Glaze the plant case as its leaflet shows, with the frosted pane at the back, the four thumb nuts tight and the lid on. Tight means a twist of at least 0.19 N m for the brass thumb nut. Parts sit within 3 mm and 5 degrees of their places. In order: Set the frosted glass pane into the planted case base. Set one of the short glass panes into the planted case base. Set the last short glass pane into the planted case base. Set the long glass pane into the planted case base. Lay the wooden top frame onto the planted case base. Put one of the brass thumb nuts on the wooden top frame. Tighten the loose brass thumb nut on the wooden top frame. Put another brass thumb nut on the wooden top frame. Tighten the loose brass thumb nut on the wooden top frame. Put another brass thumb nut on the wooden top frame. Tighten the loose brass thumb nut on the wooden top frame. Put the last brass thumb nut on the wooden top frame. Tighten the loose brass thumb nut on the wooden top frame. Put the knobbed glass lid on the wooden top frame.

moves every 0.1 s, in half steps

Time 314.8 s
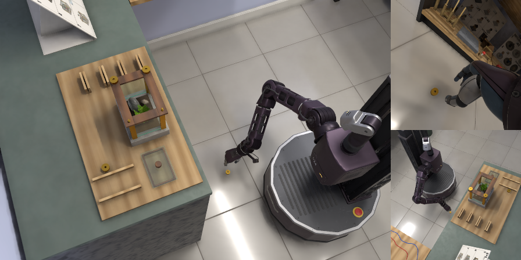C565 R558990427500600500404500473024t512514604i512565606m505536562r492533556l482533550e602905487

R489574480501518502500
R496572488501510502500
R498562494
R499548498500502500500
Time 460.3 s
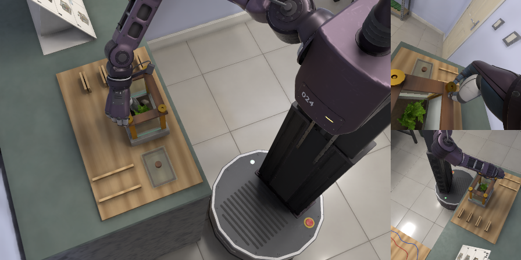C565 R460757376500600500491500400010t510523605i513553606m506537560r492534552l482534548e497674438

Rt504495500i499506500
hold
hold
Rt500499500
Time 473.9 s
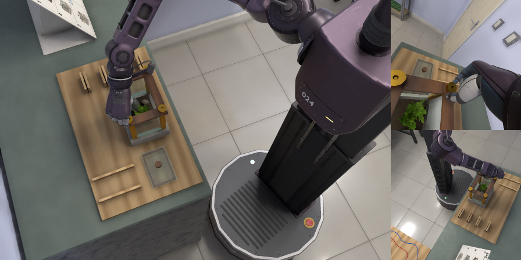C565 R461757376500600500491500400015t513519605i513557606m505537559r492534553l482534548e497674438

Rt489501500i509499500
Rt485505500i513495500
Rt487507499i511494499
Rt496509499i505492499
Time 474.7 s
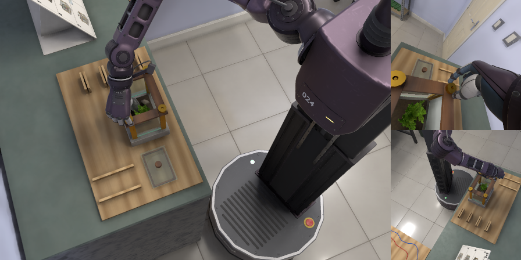C565 R460757376500600500491500400002t501528605i525549606m505537559r492534553l482534548e497674438

Rt509505499i495492497
Rt510505499i494493496
Ri493493496
Rt511506498i493492496
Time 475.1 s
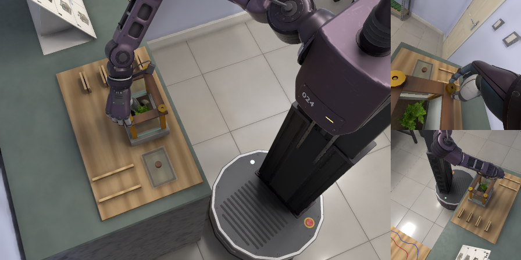C565 R460757376500600500491500400006t504526605i521551606m505537559r492534553l482534548e497674438

Rt511507498i494492497
Rt510508497i495491497
Rt509510497
Rt505499500i498501500
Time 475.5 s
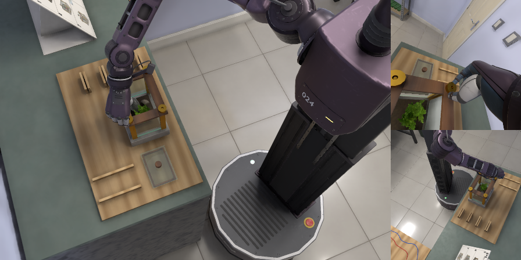C565 R460757376500600500491500400010t511523604i513553605m505537559r492534553l482534548e497674438

Rt503496500i499504500
Rt502495500i499505500
Rt499496500i502503500
Rt492499500i507501500
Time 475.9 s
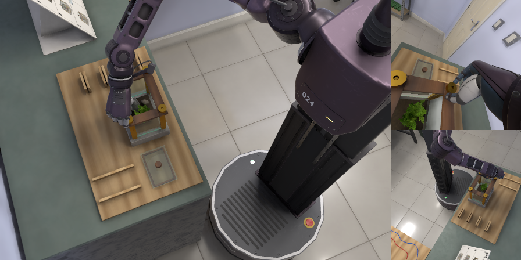C565 R461757376500600500491500400016t513518605i513557606m505537559r492534553l482534548e497674438

Rt487504500i513496500
Rt486507500i513493500
Rt492508500i507493500
Rt500509500i499491499
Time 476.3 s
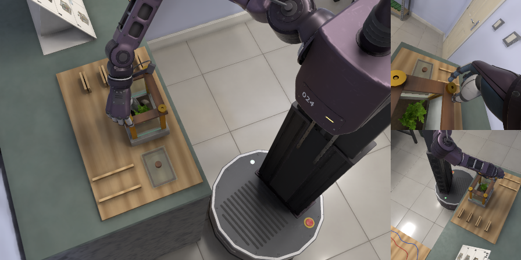C565 R461757376500600500491500400009t498523605i527552606m505537559r492534553l482534548e497674438

Rt507511499i494490497
Rt509510499i494489497
Rt509505500i495492498
Rt509504500i495492497
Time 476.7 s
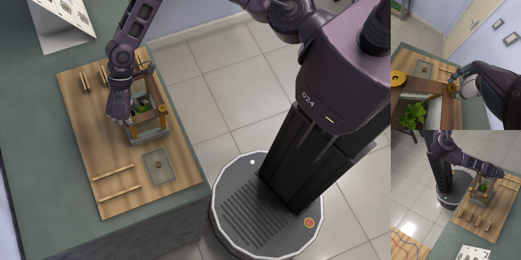C565 R460757376500600500491500400002t501528605i525549606m505537559r492534553l482534548e497674438

Rt509504499i494492496
Rt510505498i494492496
Rt510506498i493492496
Rt511507498i494492497
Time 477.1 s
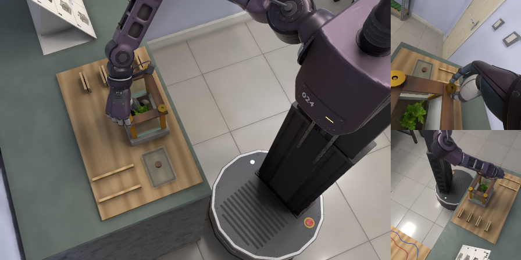C565 R460757376500600500491500400007t505525604i520552606m505537559r492534553l482534548e497674438

Rt510508498i495491497
Rt509509497
Rt508510497i499490497
Rt504497500i498502500
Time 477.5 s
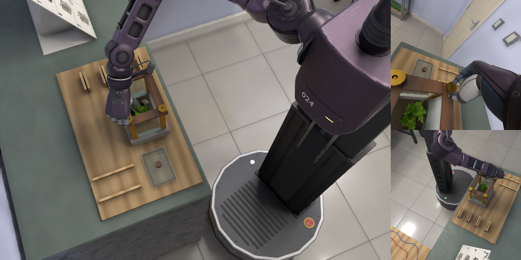C565 R460757376500600500491500400009t510523604i514553606m505537559r492534553l482534548e497674438

Rt504494500i499505500
Rt501495500
Rt496497500i505503500
Rt488502500i510498500
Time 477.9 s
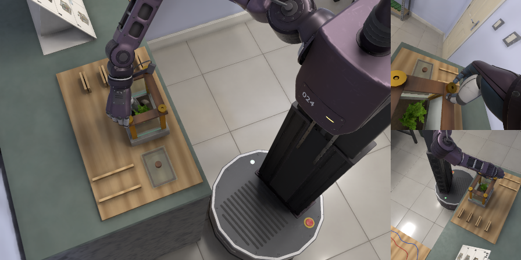C565 R461757376500600500491500400017t512518604i514558606m505537559r492534553l482534548e497674438

Rt485506500i513494500
Rt489508500i510493500
Rt497509500i503492499
Rt505510500i496490498
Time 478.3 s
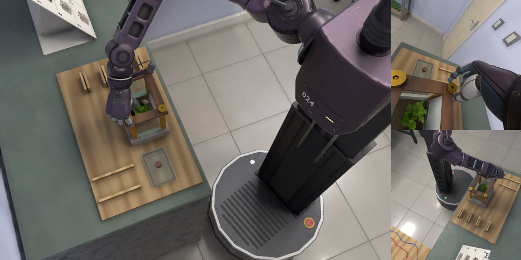C565 R460757376500600500491500400007t498525605i527551606m505537559r492534553l482534548e497674438

Rt509511499i493489497
Rt509506500i494491498
Ri495492497
Rt509504499
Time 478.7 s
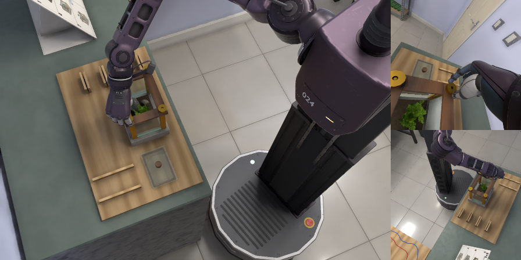C565 R460757376500600500491500400003t501528605i524550606m505537559r492534553l482534548e497674438

Rt509505498i494492496
Rt510505498i493492496
Rt511506498
Rt511507498i495491497
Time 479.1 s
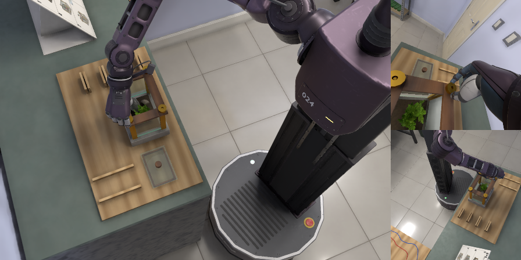C565 R460757376500600500491500400007t505525604i518552606m505537559r492534553l482534548e497674438

Rt510508498i496491497
hold
Rt505498500i498501500
Rt504495500i499504500
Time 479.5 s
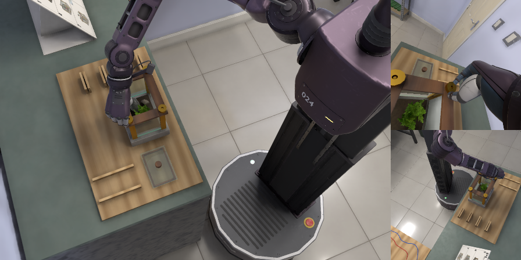C565 R460757376500600500491500400010t511522605i513553606m505537559r492534553l482534548e497674438

Rt503495500i499505500
Rt498497500i503503500
Rt491500500i509500500
Rt485504500i513496500
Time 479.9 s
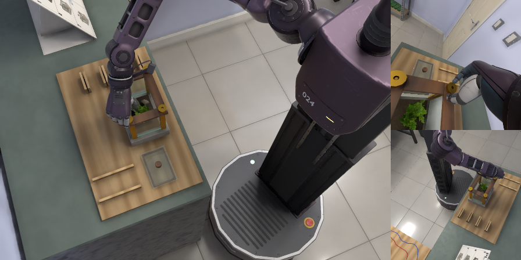C565 R461757376500600500491500400017t510518605i516557606m505537559r492534553l482534548e497674438

Rt486507500i512494500
Rt494508500i506493500
Rt503510500i499491499
Rt508511499i494489497
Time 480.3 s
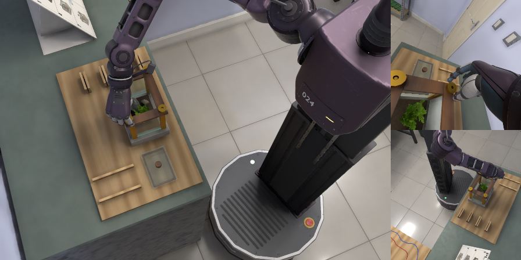C565 R461757376500600500491500400005t499526605i527550606m505537559r492534553l482534548e497674438

Rt510507500i494491497
Ri494492497
Rt508505499
Rt509505499i494492497
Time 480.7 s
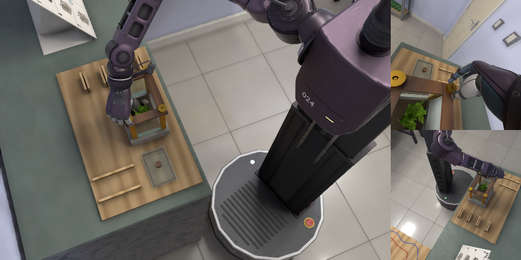C565 R460757376500600500491500400004t502527605i524550606m505537559r492534553l482534548e497674438

Rt510506498i494492496
Rt510506498i493492496
Rt511507497i494491496
Ri495491497
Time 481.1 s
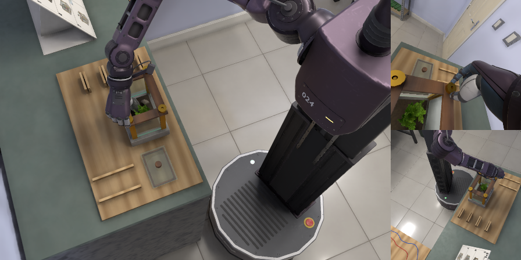C565 R460757376500600500491500400008t507524605i517553606m505537559r492534553l482534548e497674438

Rt509509497
Rt505499500i498501500
Rt504497500i499503500
Rt503495500i499505500
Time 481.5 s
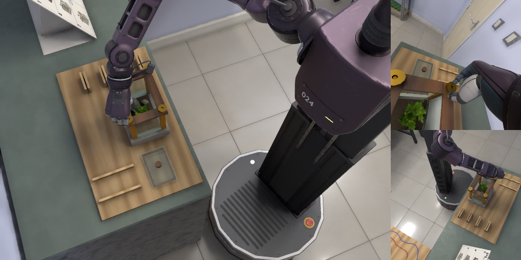C565 R460757376500600500491500400012t512521604i513555606m505537559r492534553l482534548e497674438

Rt500496500i500504500
Rt494498500i506501500
Rt487503500i511497500
Rt485507500i513494500
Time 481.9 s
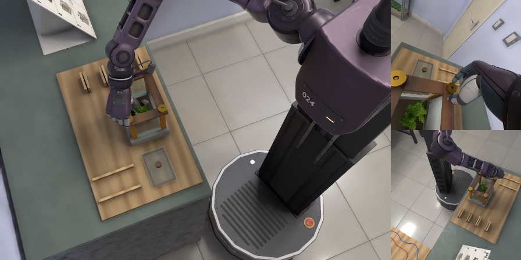C565 R461757376500600500491500400016t507518605i519557606m505537559r492534553l482534548e497674438

Rt491508500i509493500
Rt499509500i502492499
Rt506510500i495490498
Rt508510499i493489497
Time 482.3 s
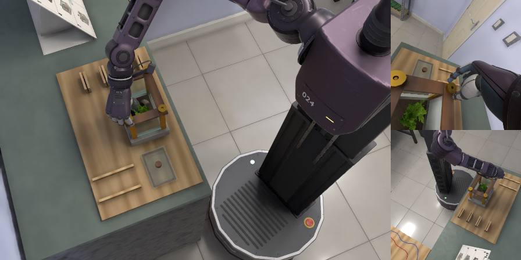C565 R461757376500600500491500400003t500528605i526549606m505537559r492534553l482534548e497674438

Rt508505500i494491498
Rt509504500i495492497
Rt509504499
Rt510505498i495492496
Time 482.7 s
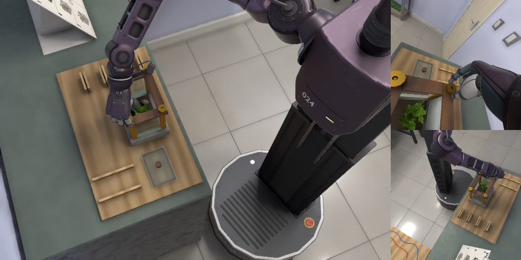C565 R460757376500600500491500400004t502527605i523550606m505537559r492534553l482534548e497674438

Rt510506498i494492496
Rt510506498i493492496
Rt511507498i494491497
Ri496491497
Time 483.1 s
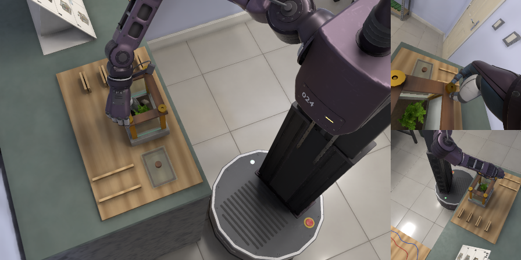C565 R460757376500600500491500400008t507524604i516553606m505537559r492534553l482534548e497674438

hold
Rt504498500i498502500
Rt504495500i499505500
Rt502495500
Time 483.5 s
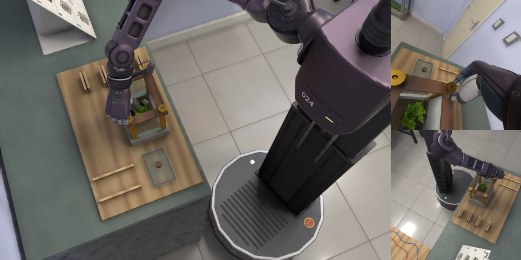C565 R460757376500600500491500400011t511521605i513554606m505537559r492534553l482534548e497674438

Rt497497500i504503500
Rt489501500i509499500
Rt485505500i513495500
Rt487507500i511493500
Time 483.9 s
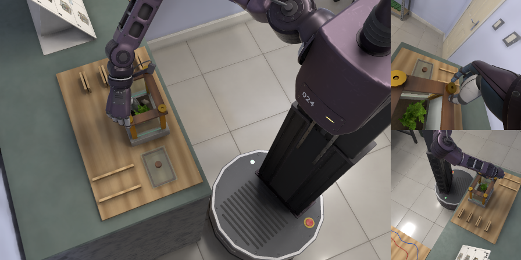C565 R461757376500600500491500400015t503519605i521556606m505537559r492534553l482534548e497674438

Rt496508500i505492499
Rt504510499i498491498
Rt509511499i494489497
Rt509506500
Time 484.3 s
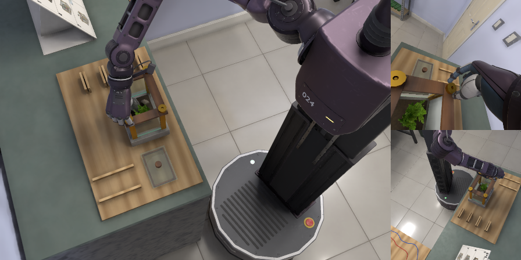C565 R461757376500600500491500400002t500528605i526549605m505537559r492534553l482534548e497674438

Ri494492498
Rt509504499
Rt509505499i493492497
Rt510505498i494492496
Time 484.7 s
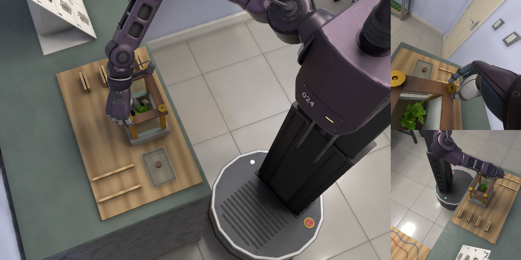C565 R460757376500600500491500400004t503527605i523550606m505537559r492534553l482534548e497674438

Rt510506498i493492496
Rt511507498
Rt510508498i495491497
Rt510509498
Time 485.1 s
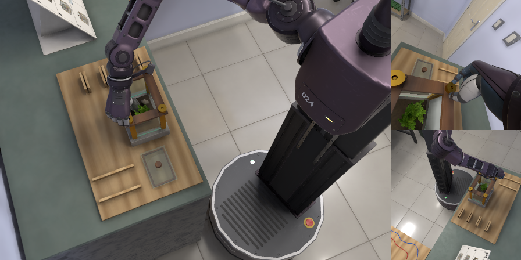C565 R460757376500600500491500400009t508523605i515553606m505537559r492534553l482534548e497674438

Rt505498500i498501500
Rt504496500i499504500
Rt503495500i500505500
Rt499496500i502503500
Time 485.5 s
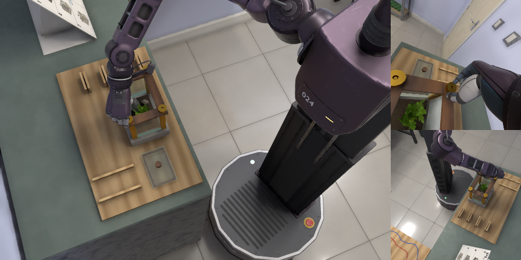C565 R461757376500600500491500400015t513519605i513556606m505537559r492534553l482534548e497674438

Rt492499500i507501500
Rt486503500i512496500
Rt486507500i513493500
Rt492508500i507493500
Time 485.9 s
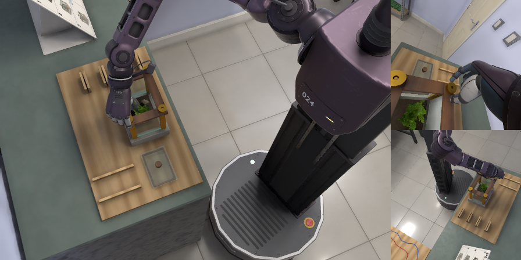C565 R461757376500600500491500400013t500520605i525554606m505537559r492534553l482534548e497674438

Rt501510500i500492499
Rt507511499i494490497
Rt508510499i493489497
Rt508505499i494491497
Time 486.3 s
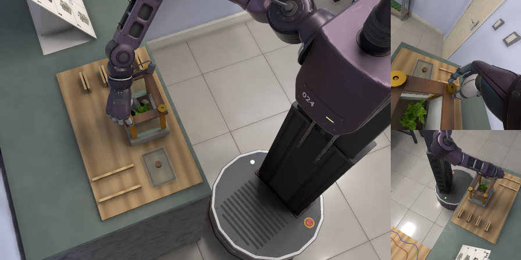C565 R461757376500600500491500400002t500529605i525549606m505537559r492534553l482534548e497674438

Rt509504499i495492497
Rt509504499i495492497
Rt510505499i495492497
Rt510506498i494492496
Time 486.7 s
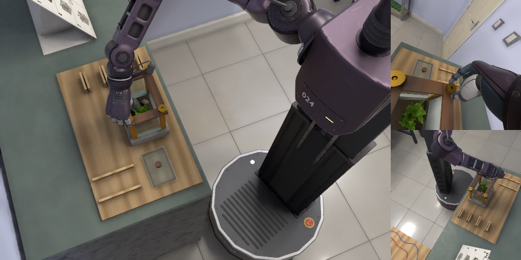C565 R460757376500600500491500400005t503526605i522551606m505537559r492534553l482534548e497674438

Rt511507498i494492496
Ri494491497
Rt510509498
hold
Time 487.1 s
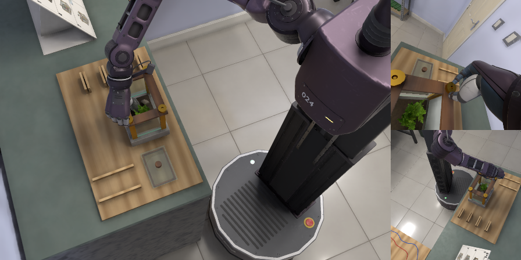C565 R460757376500600500491500400009t509523605i514553606m505537559r492534553l482534548e497674438

Rt504506498i500493498
Rt503499499i500500499
Rt503494500i499505500
hold
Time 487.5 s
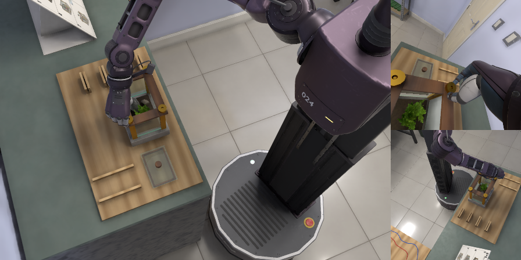C565 R460757376500600500491500400013t512520604i513555606m505537559r492534553l482534548e497674438

hold
Rt499499500i500502500
hold
Rt501500500i500499500
Rt500501500i500501500m500500502r500500501
Ri500502500r500500502l501499502
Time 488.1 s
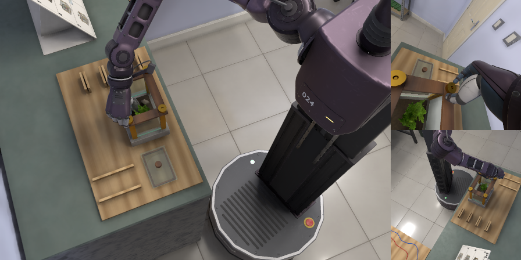C565 R461757376500600500491500400017t513518605i512558606m505536560r492534554l482534548e497674438

hold
Rm500500502
R502500499
R504502499
hold
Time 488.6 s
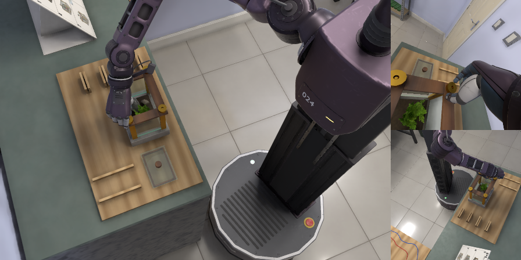C565 R461757376500600500491500400017t513518605i512560606m505536562r492534555l482533550e497674438

hold
hold
Rt500506500i501493500
hold
Ri500492500
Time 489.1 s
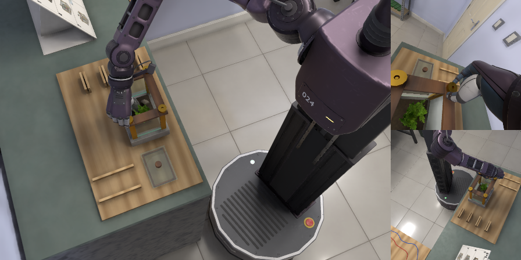C565 R461757376500600500491500400012t513521605i513556606m505536562r492534555l482533550e497674438

Rt500502499i500496499
Rt500506498i500492497m500500499
Rt501511497i502489496m500500497r500500497l500500498
hold
Rm500500497
Rm500500497r500500498l501500498
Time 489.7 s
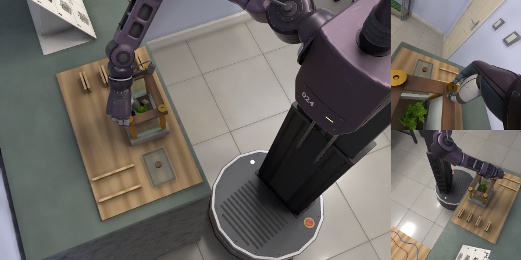C565 R461758376500600500491500400011t513522604i513554605m505537559r492534553l482533548e497674438

Rr500500498
hold
Rm500500497r500500498l500500498
hold
hold
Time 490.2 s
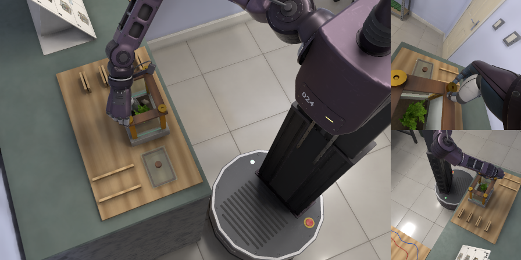C565 R461758376500600500491500400011t513522604i513554605m505537555r492533550l482533545e497674438

Rm500500498r500501498l500501498
hold
hold
Rm500501499r500501499l500501499
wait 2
Rt501505499i501495499m500499501r500499501l500499501
Rt500496500i500504500m500499502r500499502l500499502
Rt498495500i501505500m500499503r500499503
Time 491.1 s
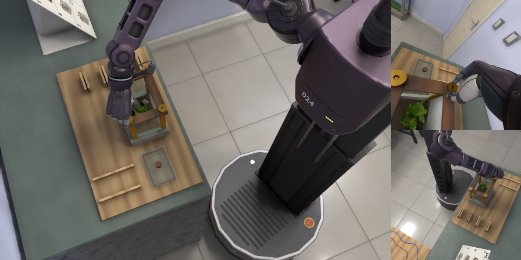C565 R461758376500600500491500400013t513521604i513555606m506537554r492534549l482534544e497674438

Rt494497500i506503500l501500502
Rt489502500i511498500m500500502r500500502
Rt487506500i513494500m500500502
Rt490508500i508493500r500500501l500500501
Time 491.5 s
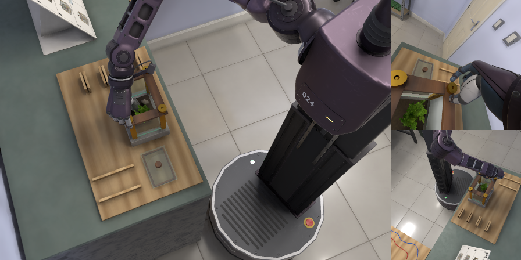C565 R461757376500600500491500400014t502520605i524556606m505536557r492534551l482534546e497674438

Rt497508500i502492499r500500501
Rt505510499i496490498m500500501r500500501
Rt509511499i494489497l500500501
Rt509506500i494492498r500500501
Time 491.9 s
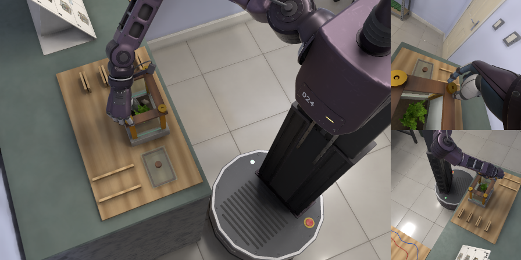C565 R461757376500600500491500400002t500528604i526548605m505536558r492534552l482534547e497674438

hold
Rt509504499i494493497
Rt509505499i494493497m500500501
Rt510506498i493493497
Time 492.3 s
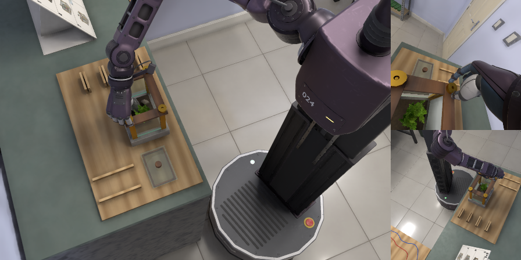C565 R461757376500600500491500400005t503526605i523550606m505536558r492534553l482534547e497674438

Rt511507498
Rt510508497i494492496
Rt510509497
Ri497491497
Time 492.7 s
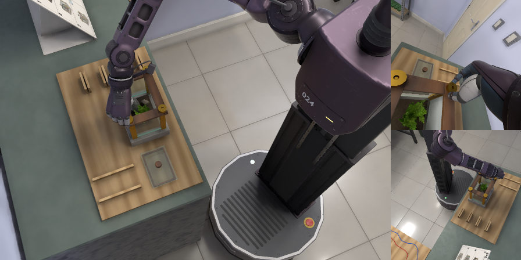C565 R461758376500600500491500400010t511523605i515553605m505536559r492534553l482534547e497674438

Rt503499500i498501500
Rt502496500i499504500
Rt501495500i499505500
Rt497496500i503503500r500500501
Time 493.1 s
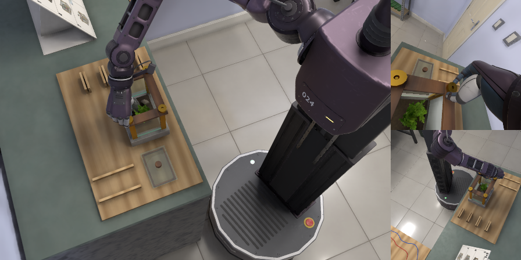C565 R461758376500600500491500400014t514520605i513556605m505536559r492534553l482534547e497674438

Rt490500500i509500500
Rt485504500i514496500
Rt486507500i512494500
Rt494508500i506493500
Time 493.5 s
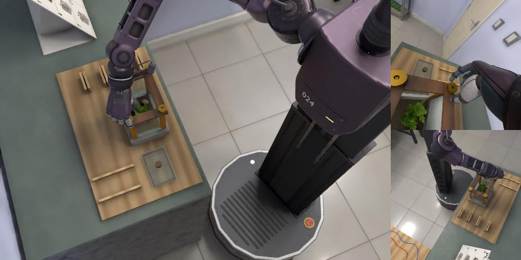C565 R461757376500600500491500400012t500521605i526555606m505536559r492534554l482534547e497674438

Rt502510500i498491499
Rt508511499i494489497
Rt510507500i494491498
Ri495493498
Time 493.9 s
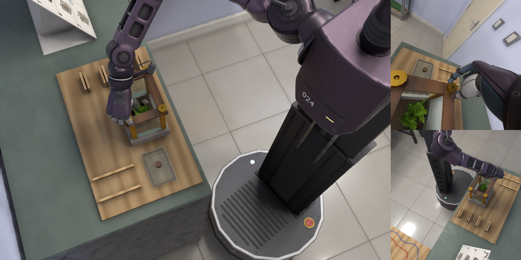C565 R461757376500600500491500400001t501528605i525548605m505536559r492534554l482534547e497674438

Rt508505499
Rt509505499i495493497
Rt509505498i494493497
Rt510506498i493493497
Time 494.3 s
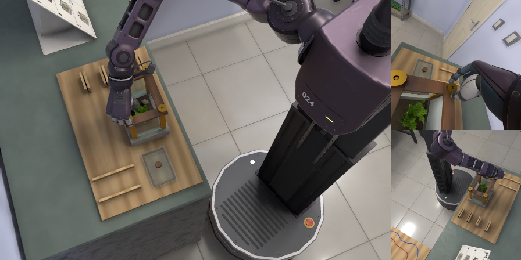C565 R461757376500600500491500400005t503526605i523550606m505536559r492534554l482534547e497674438

Rt511507497i494493496
Rt510509497i495492496
Rt509510497i497491497
Rt504499500i496501500
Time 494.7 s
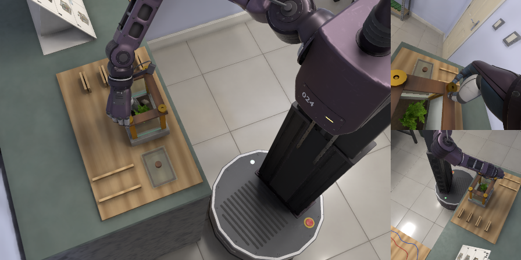C565 R461758376500600500491500400010t511522605i514553605m505536559r492534554l482534547e497674438

Rt503497500i498503500
Rt502495500i499505500
Rt499496500i501504500
Rt493498500i507502500
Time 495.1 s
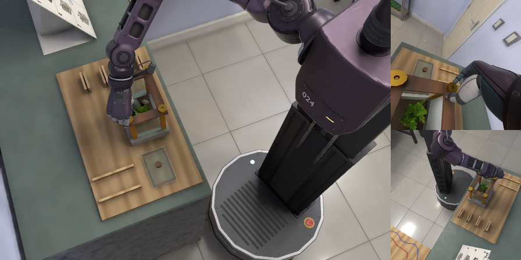C565 R461757376500600500491500400017t514518605i513558606m505536559r492534554l482534547e497674438

Rt486503500i512497500
Rt485507500i514493500
Rt490508500i508493500
Rt499509500i501492499
